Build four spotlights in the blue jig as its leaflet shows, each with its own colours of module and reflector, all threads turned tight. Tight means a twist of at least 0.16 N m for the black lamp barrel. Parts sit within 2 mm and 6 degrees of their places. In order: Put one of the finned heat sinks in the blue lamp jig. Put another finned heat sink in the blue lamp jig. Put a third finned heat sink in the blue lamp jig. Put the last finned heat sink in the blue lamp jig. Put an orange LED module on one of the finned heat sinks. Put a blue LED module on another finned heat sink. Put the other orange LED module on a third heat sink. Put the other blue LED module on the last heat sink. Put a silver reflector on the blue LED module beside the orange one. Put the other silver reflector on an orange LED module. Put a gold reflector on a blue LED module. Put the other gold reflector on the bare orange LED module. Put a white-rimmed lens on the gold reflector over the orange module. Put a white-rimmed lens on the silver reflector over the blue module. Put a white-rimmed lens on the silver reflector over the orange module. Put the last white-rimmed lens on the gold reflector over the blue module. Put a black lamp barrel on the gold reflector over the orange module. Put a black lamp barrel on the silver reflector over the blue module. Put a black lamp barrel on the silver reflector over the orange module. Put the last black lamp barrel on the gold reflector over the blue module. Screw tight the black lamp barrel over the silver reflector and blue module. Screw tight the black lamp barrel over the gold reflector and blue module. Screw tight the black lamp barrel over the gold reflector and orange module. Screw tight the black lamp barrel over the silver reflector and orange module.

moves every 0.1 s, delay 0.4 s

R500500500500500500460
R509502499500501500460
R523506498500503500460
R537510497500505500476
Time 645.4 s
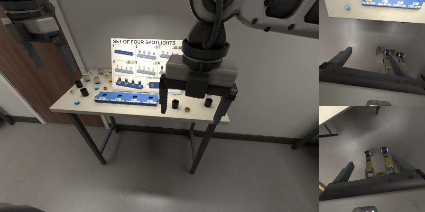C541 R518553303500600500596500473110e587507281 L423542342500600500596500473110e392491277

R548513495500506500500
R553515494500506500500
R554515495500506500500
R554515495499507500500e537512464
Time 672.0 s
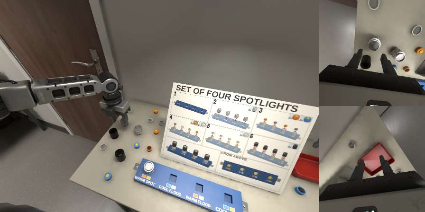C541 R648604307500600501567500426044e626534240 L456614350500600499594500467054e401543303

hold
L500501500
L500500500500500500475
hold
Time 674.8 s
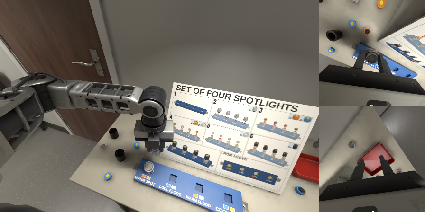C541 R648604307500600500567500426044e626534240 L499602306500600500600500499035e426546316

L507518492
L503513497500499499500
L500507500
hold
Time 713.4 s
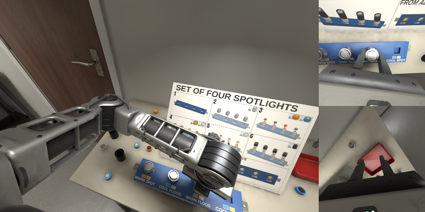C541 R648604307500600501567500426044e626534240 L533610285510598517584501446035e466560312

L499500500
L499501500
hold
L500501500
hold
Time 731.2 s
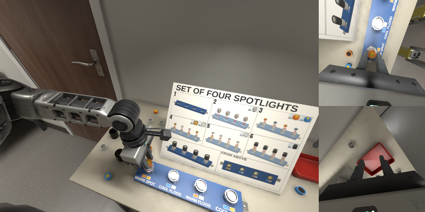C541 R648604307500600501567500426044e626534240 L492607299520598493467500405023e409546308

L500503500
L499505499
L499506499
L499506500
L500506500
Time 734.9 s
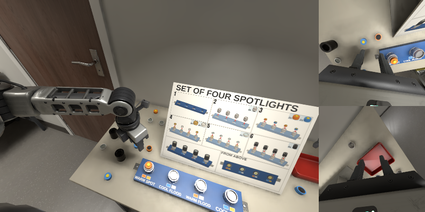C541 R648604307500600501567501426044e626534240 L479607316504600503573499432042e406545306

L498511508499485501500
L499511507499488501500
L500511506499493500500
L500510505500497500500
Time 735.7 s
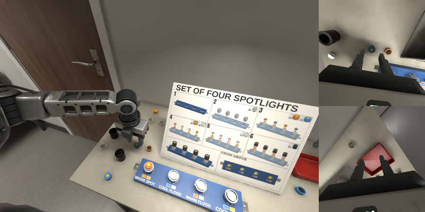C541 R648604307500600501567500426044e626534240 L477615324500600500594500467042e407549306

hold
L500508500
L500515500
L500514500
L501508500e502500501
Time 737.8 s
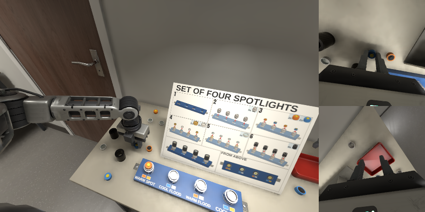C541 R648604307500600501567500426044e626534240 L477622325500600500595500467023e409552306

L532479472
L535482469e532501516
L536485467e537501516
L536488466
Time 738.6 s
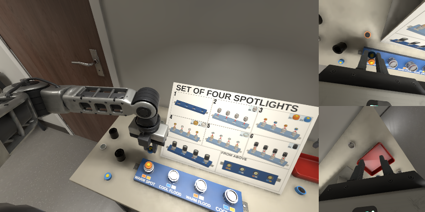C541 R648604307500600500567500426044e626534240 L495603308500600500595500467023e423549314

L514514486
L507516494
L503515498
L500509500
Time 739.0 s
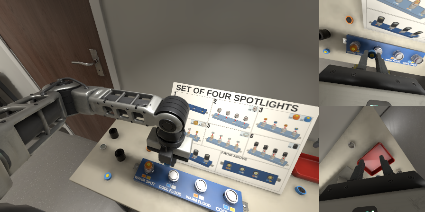C541 R648603307500600501567500426044e626534240 L509600295500600500595500467023e441552318

L500504500
hold
L500500500
hold
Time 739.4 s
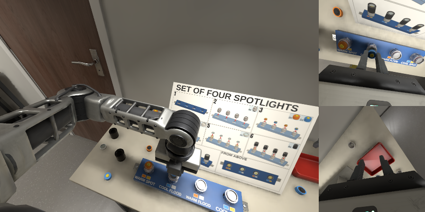C541 R648603307500600501567500426044e626534240 L513606291500600500595500467023e446556317

hold
L500502500
L500505500
L500507500
L500507500
L500506500
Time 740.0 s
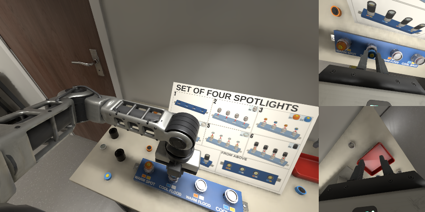C541 R648603307500600501567500426044e626534240 L513607291500600500595500467023e445556316

L500504500
L500502500
hold
hold
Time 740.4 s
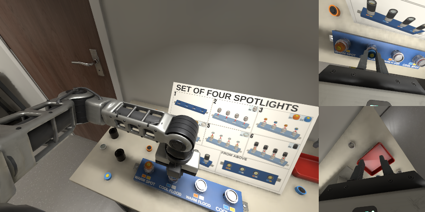C541 R648604307500600501567500426044e626534240 L513610291500600500595500467023e445557316

L500501500500500500515
hold
hold
hold
L499494501
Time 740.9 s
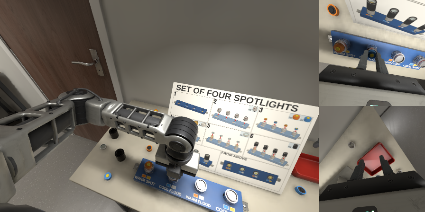C541 R648603307500600501567501426044e626534240 L513610291500600500595500467023e445558316

L498484502501500500500
L493477510502500500500
L483478522503500499500e478482504
L474482534503500499504e464480502
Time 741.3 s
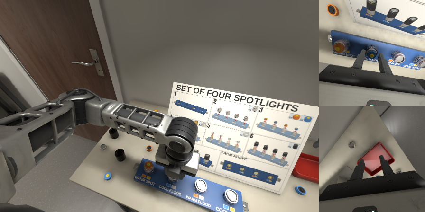C541 R648603307500600501567500426044e626534240 L513611291500600500595500467038e445558316

L470487541503501499500e458482498
L469492545503501499500e458485494
L471496549503500499500
L475500551503500499500
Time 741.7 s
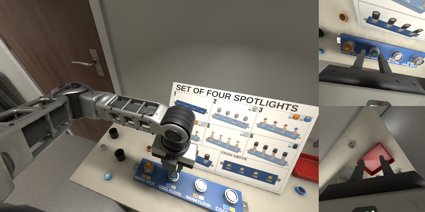C541 R648604307500600501567501426044e625534240 L509603296501600502594500467038e441553317

L480502553503500499500
L486505555504500499500
L491508556504500499500
L497511555503500499500
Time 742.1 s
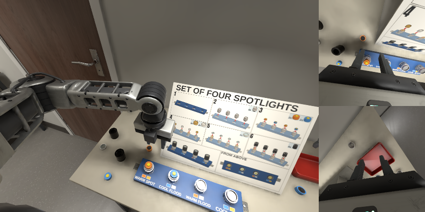C541 R648604307500600501567501426044e626534240 L497599315503600506594500467042e423546315

L503512555503500499500e517500507
L508514555504500499500
L511516554504499499500
L512519548504499499500
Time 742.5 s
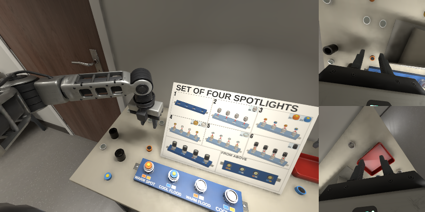C541 R648604307500600501567501426044e626534240 L490601338504599511594500467042e418545313

L512520542504500499500
L510519532503500499500
L507517521502500499500
L504512511
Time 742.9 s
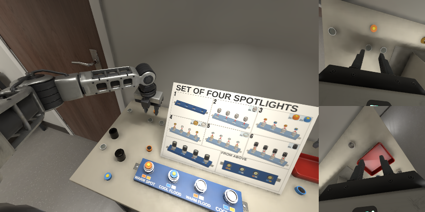C541 R648604307500600501567500426044e626534240 L492607361506599515594500467042e427546317

L502506504501500500500
hold
hold
L500500500
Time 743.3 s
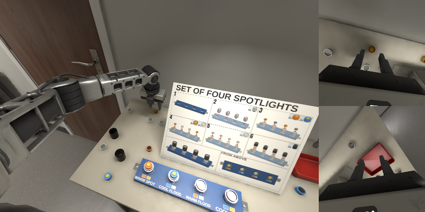C541 R648604307500600501567500426044e626534240 L496615376507598518595499467042e439550318

hold
hold
hold
L500508500
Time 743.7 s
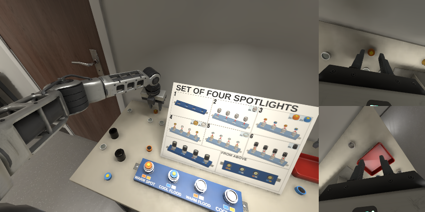C541 R648604307500600501567500426044e626534240 L496616377507598519595500467042e440550318

L499515501
L500515500
L500509500
hold
L500501500
L500500500500500500477
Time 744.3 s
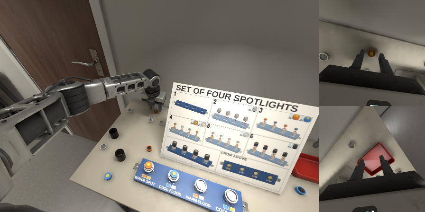C541 R648604307500600501567500426044e626534240 L496619377507598519595500468042e441552318

hold
L500500500
hold
hold
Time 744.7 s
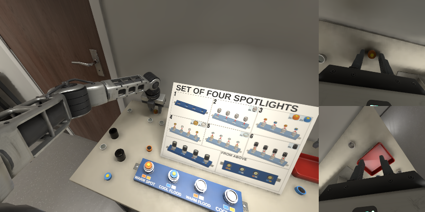C541 R648604307500600501567500426044e626534240 L496622377507598519595500467042e442553317

L500500500500500500494
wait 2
L500489499
L499478496e489488502
L495471484501501500500e475485501
L491472469501501500500e464487497
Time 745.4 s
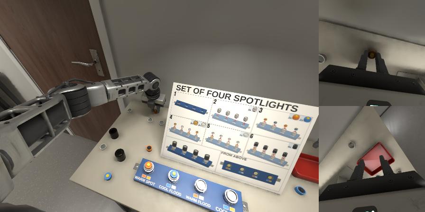C541 R648604307500600501567500426044e626534240 L496622377507598519595500468023e442553317

L490474457e461490493
L491476451500500499500e463491491
L493479448
L496481446500501500500
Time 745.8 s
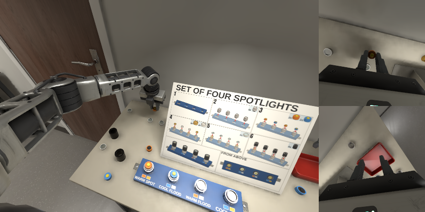C541 R648604307500600500567501426044e625534240 L495612372507598520594500467023e436549318

L501483445
L506485445
L513489446
L519491447e516499507
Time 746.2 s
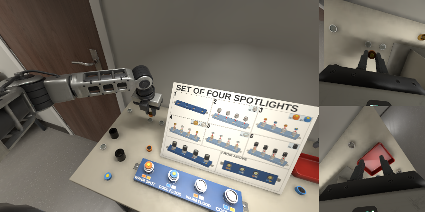C541 R648604307500600500567501426044e626534240 L491602352508597522594500466023e421545314

L525494449
L529496452
L534499454
L537501456499499500500
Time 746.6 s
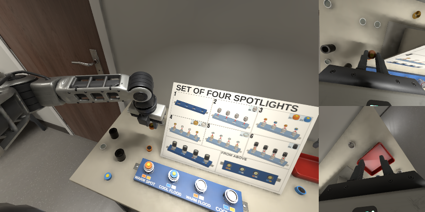C541 R648604307500600501567500426044e626534240 L495597329508597522594500466023e418545313

L539503458
L540505461499500500500
L541508463499500500500e557508495
L540510465
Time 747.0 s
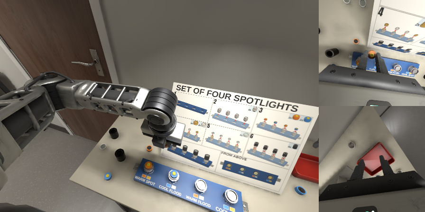C541 R648604307500600500567500426044e626534240 L508595308508597522594500466023e432547318

L534513472499500500500
L526517479499499500500
L515519488
L506517495
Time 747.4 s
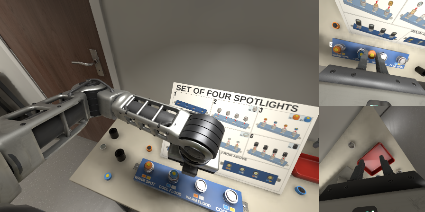C541 R648604307500600500567500426044e626534240 L525598292507598520594500467023e456551318

L500511500
hold
L500501500
hold
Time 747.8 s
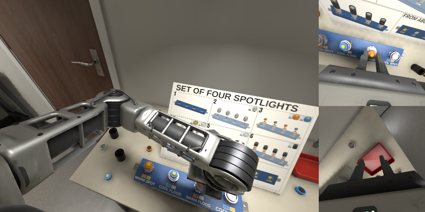C541 R648604307500600501567500426044e625534240 L534605284506598520595500468023e470556313

L500500500
hold
hold
L500502500
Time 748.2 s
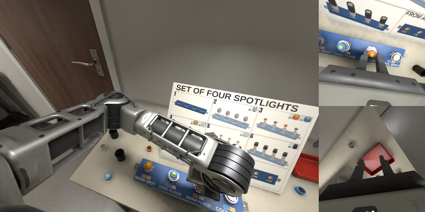C541 R648604307500600501567501426044e626534240 L534607284507598520595500468023e470557312

L501505500
L501507500
L500506500
L500505500
L500505500
hold
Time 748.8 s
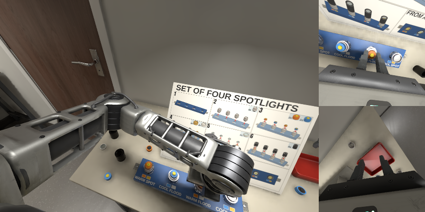C541 R648604307500600501567500426044e626534240 L534608284507598520595500468023e470558312

hold
L500501500499500500515
hold
hold
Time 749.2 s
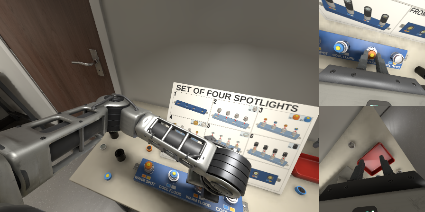C541 R648604307500600501567501426044e626534240 L534610284507598520595500468023e470559312

hold
L500498500
L499490500
L496481500498500501500
L485480501496500502500
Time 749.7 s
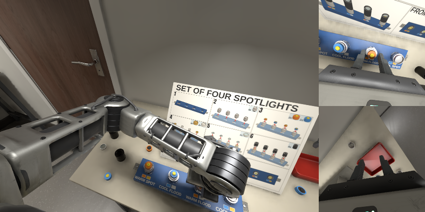C541 R648604307500600501567500426044e626534240 L534611284507598519595500468038e470559312

L472485502494500502505
L459491503493500502500e460496510
L451496504493500503500e451496509
L448499505493500503500
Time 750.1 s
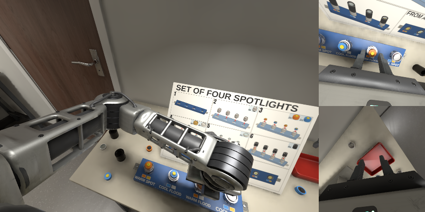C541 R648604307500600501567501426044e626534240 L533605284506598517595500468038e469558312

L448502505493500503500
L448504505493500502500
L448504504494500502500
L448505504494500503500
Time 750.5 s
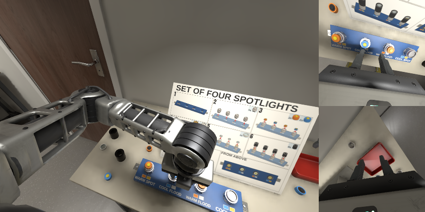C541 R648604307500600501567501426044e626534240 L515602285503600508595500468043e454556316

L449506505494500503500
L449507505494500502500
L448507505494500502500
L449509505494500503500
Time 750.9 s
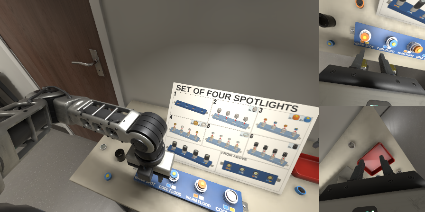C541 R648604307500600501567501426044e626534240 L493603287500600498595499468043e429555314

L452511506494500503500
L460514506494500503500
L470517506495500502500
L484517506497500501500
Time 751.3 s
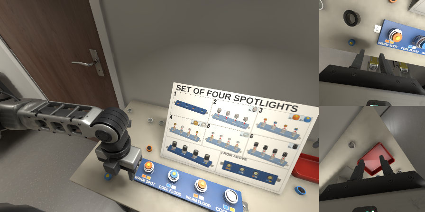C541 R648604307500600501567501426044e626534240 L471606290497599489595499468043e403550303

L494515505498500501500
L499509503
L500504501
hold
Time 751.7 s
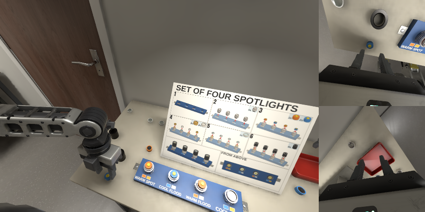C541 R648604307500600501567501426044e626534240 L456613292494598481595500468043e390544291

hold
hold
L499508501
L499515501
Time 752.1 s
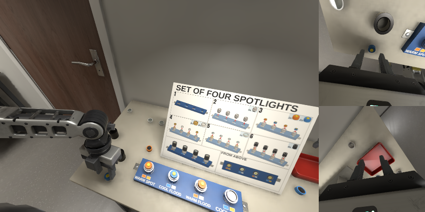C541 R648604307500600501567501426044e626534240 L455616293493598480595500468043e390545291

L499514501e502502502
L500508500
L501504501
hold
L500500500
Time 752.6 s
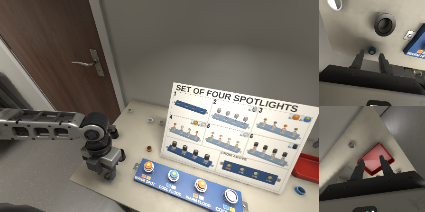C541 R648604307500600501567501426044e626534240 L455619293493598480595500468043e390546291

L500499500500500500476
hold
L500500500
hold
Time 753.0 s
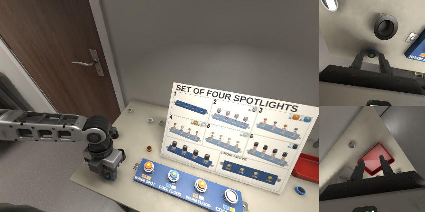C541 R648604307500600501567500426044e626534240 L455622293493598480595500468043e391547291

hold
L500500500500500500494
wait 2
L500490500
L503480499500499500500
L515476498500497500500
L528477495500496500500
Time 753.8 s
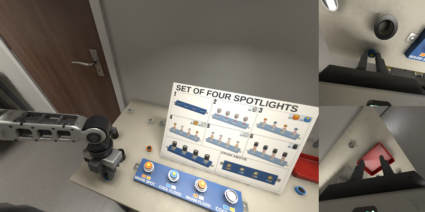C541 R648604307500600501567500426044e626534240 L455621293493598480595500468023e391547291

L541481493500497500500
L548485492500497500500
L551488492500496500500e547513534
L551489492500496500500
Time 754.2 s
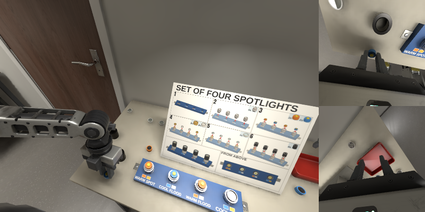C541 R648604307500600501567500426044e626534240 L457615293494598480595500470023e391545293

L552490491500497500500
L552491491499497500500
L552492492500497500500
L552492492500497499500
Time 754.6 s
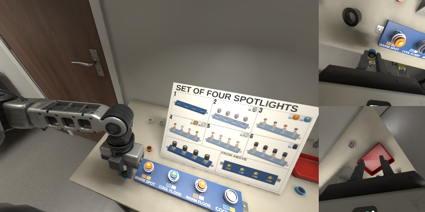C541 R648604307500600500567500426044e626534240 L476608290495598480597500475023e407551306

L553493491500497499500
L553494491500497499500
L552494491500497499500e553496500
L552494492500497499500
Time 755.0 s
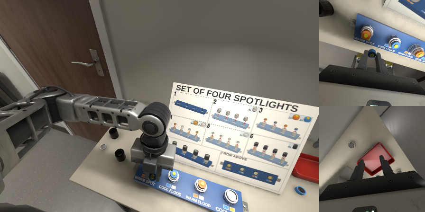C541 R648604307500600500567500426044e626534240 L499604286495598479598501479023e432555315

L553496492500497500500
L552498491500497500500
L550500492501497499500
L547502493501496499500
